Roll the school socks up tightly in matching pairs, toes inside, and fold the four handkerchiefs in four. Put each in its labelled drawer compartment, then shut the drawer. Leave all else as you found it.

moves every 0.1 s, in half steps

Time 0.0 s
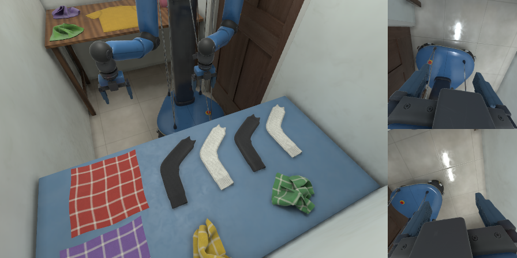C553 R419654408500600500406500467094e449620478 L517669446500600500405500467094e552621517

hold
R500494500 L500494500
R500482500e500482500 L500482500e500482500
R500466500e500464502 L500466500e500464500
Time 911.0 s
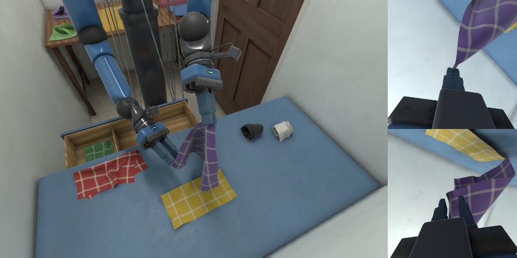C553 R490632318569528433552545573026e410588423 L511587319517556419568553551002e507585440

R509504489
hold
R501500498
hold
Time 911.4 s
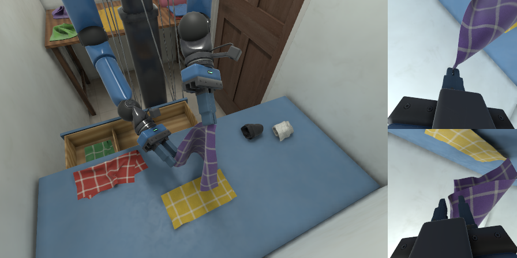C553 R490632317569528433552545573026e411588421 L511587319517556419568553551002e507585440

hold
hold
hold
R500498500500502500474
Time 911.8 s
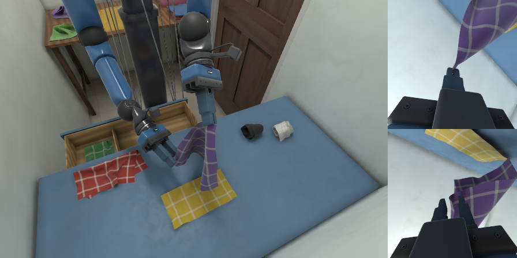C553 R490632317569528433552545573026e411588421 L511587319517556419568553551002e507585440

hold
R499500502
hold
hold
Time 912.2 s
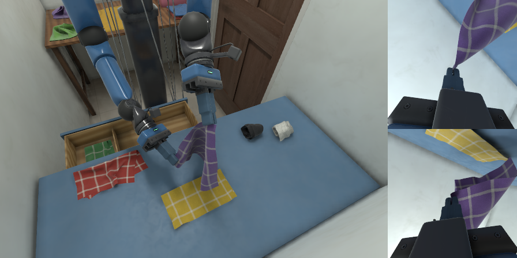C553 R490632317569528433553545572002e411588421 L511587319517556419568553551002e507585440

hold
hold
hold
hold
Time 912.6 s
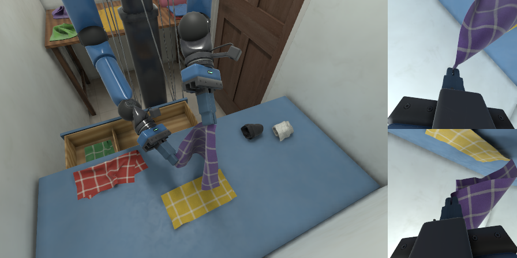C553 R490632317569528433553545572002e411588421 L511587319517556419568553551002e507585440

hold
hold
hold
hold
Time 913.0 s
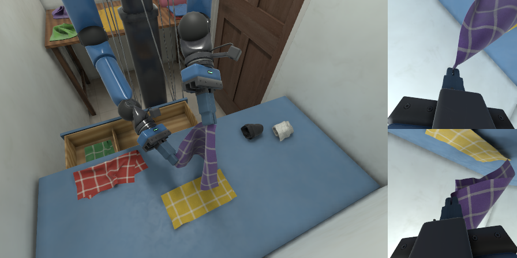C553 R490632317569528433553545572002e411588421 L511587319517556419568553551002e507585440

hold
hold
hold
hold
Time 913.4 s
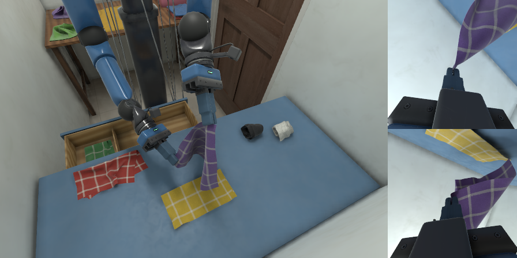C553 R490632317569528433553545572002e411588421 L511587319517556419568553551002e507585440

hold
hold
hold
hold
hold
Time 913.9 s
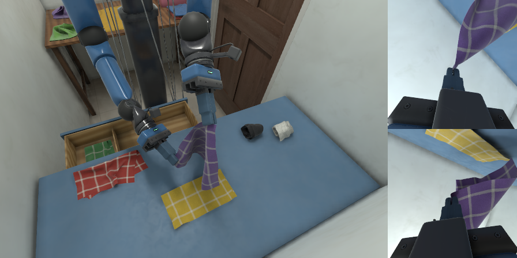C553 R490632317569528433553545572002e411588421 L511587319517556419568553551002e507585440

R498496499501498503500 L501500503501498503500
R494492499500496509500 L502500505502494505500
R489488499500494515500 L505500509502488510500
R486484498501494518500 L507500510503486512500
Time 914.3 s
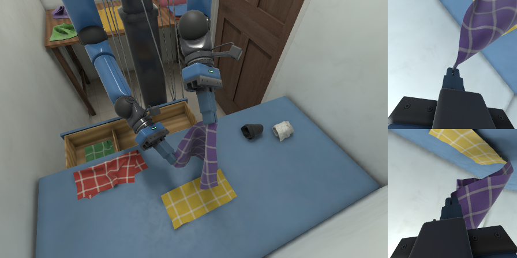C553 R489630317568534435546549574002e410588422 L512588320519558421561556556002e507585440

R482480496500494520500 L508500512504484515500
R480478495500492524500 L507502514504480515500
R482476496499492526500 L507502514504480515500
R480474495500492524500 L509502515504480515500
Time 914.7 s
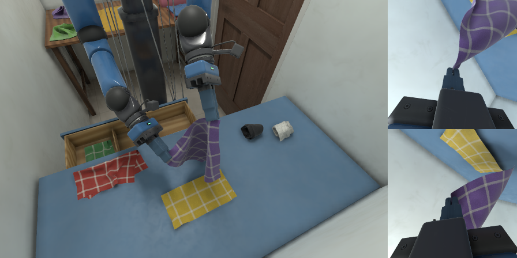C553 R485625316565546439533556576002e410588423 L514588323523563426546560566002e506584439

R480472495500492524500 L509502513504480515500
R483470494500492524500 L508504512503482517500
R483470494500492524500 L507504514503480517500
R483468494502492525500 L509506515506480516500
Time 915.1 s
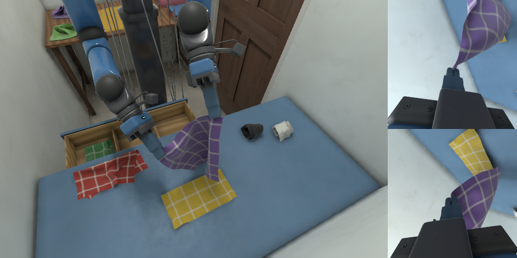C553 R481620315560556442519560578002e411588421 L516589326525568431530563572002e506584438

R486468496502492525500 L509506515506480516500
R491468496499492526500 L509506515503480517500
R492468499499492526500 L507508514503480517500
R490464498500492524500 L509508515504480515500
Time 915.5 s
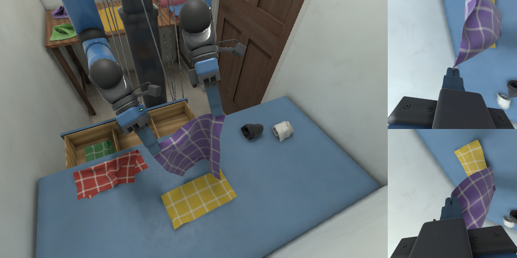C553 R478611314550568446500562579002e413588416 L518591329526574438508562578002e507584437

R492466499500492524500 L509508513504480515500
R494468499500492524500 L509510513503482517500
R496468500502492525500 L509510515505482518500
R497470501502492525500 L507510514506480516500
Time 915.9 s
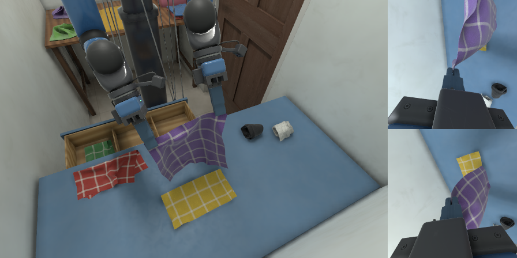C553 R476604314539577449484560578002e416587410 L520593332525579444488560579002e507583436

R501472503500492524500 L507510514504480515500
R503474503500492524500 L509512515504480515500
R503476503501492522500 L508510512504482515500
R503478503502492521500 L507510510502484514500
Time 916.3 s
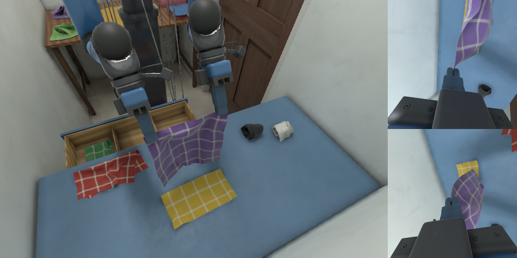C553 R477599315528583451469556577002e421586404 L521595335523584450470555578002e508583435

R503484503501494516500 L505508509502488510500
R503488503499498511500 L503506508501492507500
hold
R502498501
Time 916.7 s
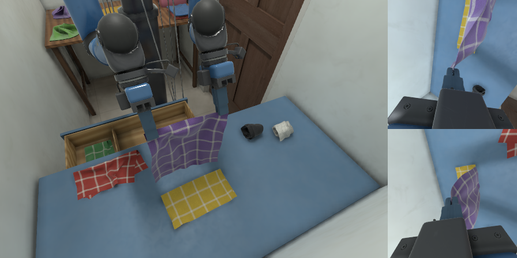C553 R477597315523585452464553577002e424585402 L522597336522585452464553577002e509583436

R500500500500498500500
hold
hold
hold
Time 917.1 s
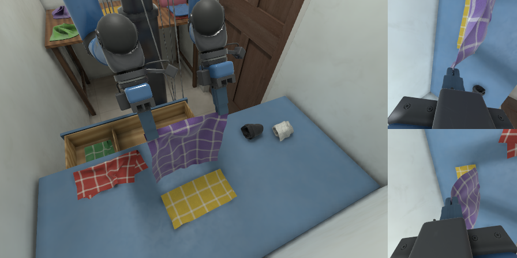C553 R477597315523585452464553576002e424585402 L522597336522585452464553577002e509583436

hold
hold
hold
hold
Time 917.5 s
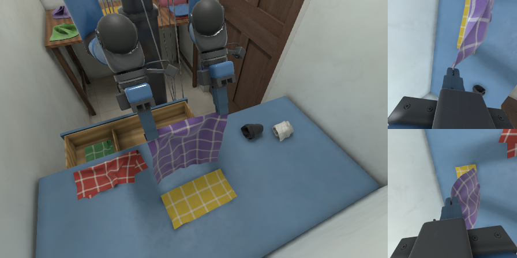C553 R477597315523585452464553576002e424585402 L522597336522585452464553577002e509583436

hold
hold
hold
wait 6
R496498505 L503500508500498500500
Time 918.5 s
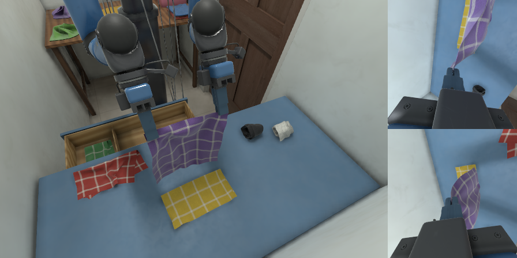C553 R477597315523585452464553576002e424585402 L522597336522585452464553577002e509583436

R492498507501500503500 L505500513
R493498506 L504500511
L500500504
hold
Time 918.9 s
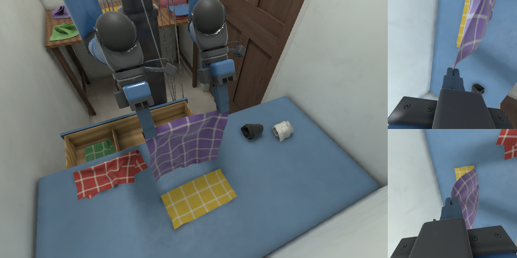C553 R476596316522585452463553577002e424585402 L523597338523585452464553577002e509584437

hold
hold
R500502500
R499512502e499512502 L499510502e500512500
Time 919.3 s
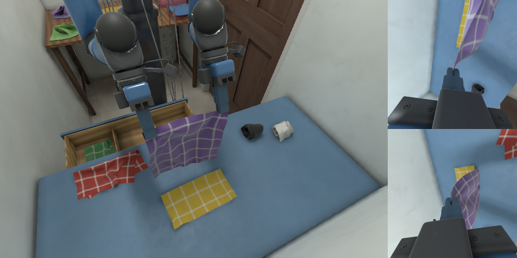C553 R476597316522585452463553577002e424585402 L523597338523585452464553577002e509584437

R499526502e499528502 L499528502e500528500
R500540500e499540502 L500542500e500538500
R501548498e498542504 L501548498e499542502
R500550500e498542504 L502548501e500542504
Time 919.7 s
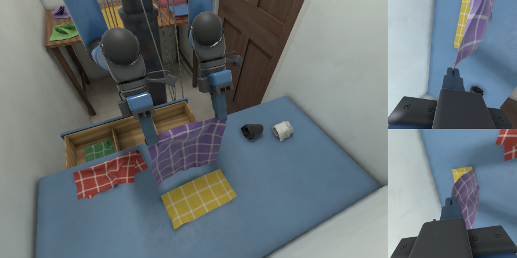C553 R476605316522585452463553577002e423593403 L522605338523585452464553577002e509591438

R499542502e499540502 L502542501e499540502
R499528502e501538498 L500528500e500538496
R500512500e504526495 L497512501e499526493
R500502500
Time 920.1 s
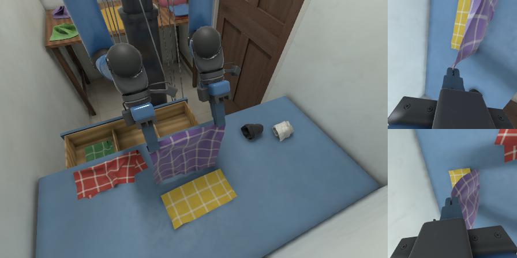C553 R476612316522585452463553577002e423601402 L523612338523585452464553577002e509599437

L500500500
hold
hold
hold
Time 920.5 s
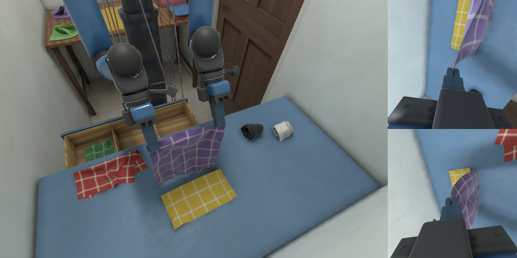C553 R476612316522585452463553577002e424601402 L523612338523585452464553577002e509599437

hold
hold
hold
hold
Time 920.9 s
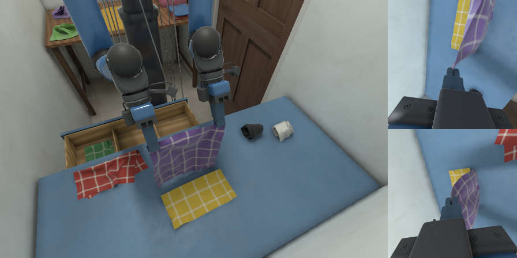C553 R476612316522585452463553577002e423601402 L523612338523585452464553577002e509599437

hold
hold
hold
hold
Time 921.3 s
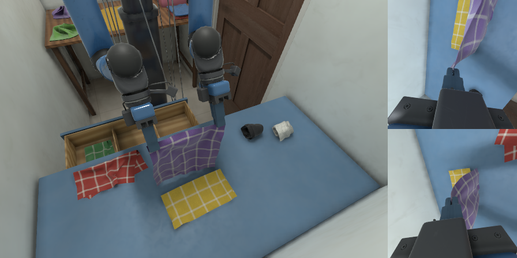C553 R476612316522585452463553577002e423601402 L523612338523585452464553577002e509599437

R503506497498502499500 L506504501
R505512498 L510512502
R499520511 L501520512
R491524524 L491524524
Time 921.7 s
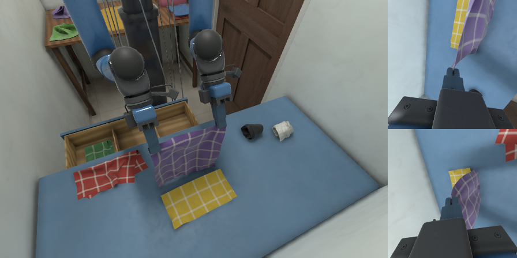C553 R476615317522585452464553577002e423601404 L524615339523585452464553577002e509600439

R483526536 L484526535
R479528541 L480528539
R480530539 L479530541
R483532538 L482532540
